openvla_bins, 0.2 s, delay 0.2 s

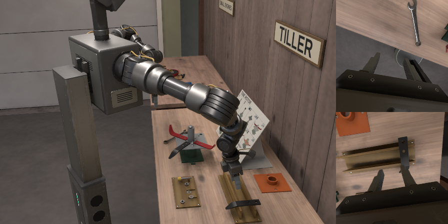R 284 294 1380, 23 87 44, 15 41 -90, 46. L -80 -53 2001, 4 91 42, 22 40 -89, 64. Base. Camera 1808, -4 -91 -42

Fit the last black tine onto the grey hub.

131 141 129 128 128 128 108 128 128 128 128 128 128 149 128 128 128
